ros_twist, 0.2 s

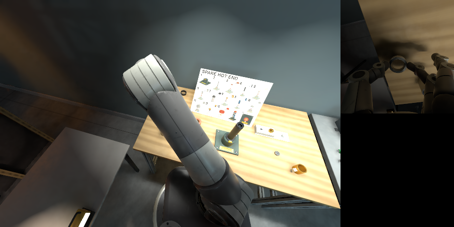R 562 292 864, 0 0 -100, -44 -90 -1, 45, tips 0 -32 176, 30 96 175, 0 35 178, -30 106 172. Base. Head 4 55. Camera 13 163 1606, 58 4 -82, 7 -100 0

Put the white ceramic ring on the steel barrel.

twist: {linear: {x: -0.046, y: -0.123, z: 0.174}, angular: {x: 0.00, y: 0.00, z: 0.00}}
gripper: {position: 0.030}
thumb: {thumb_x: 0.000, thumb_y: 0.000, thumb_z: 0.000}
index: {index_x: 0.000, index_y: 0.000, index_z: 0.000}
middle: {middle_x: 0.000, middle_y: 0.000, middle_z: 0.000}
ring: {ring_x: 0.000, ring_y: 0.000, ring_z: 0.000}
cmd_vel: {linear: {x: 0.000, y: 0.000}, angular: {z: 0.00}}
head: {pan: 0.00, tilt: 0.00}
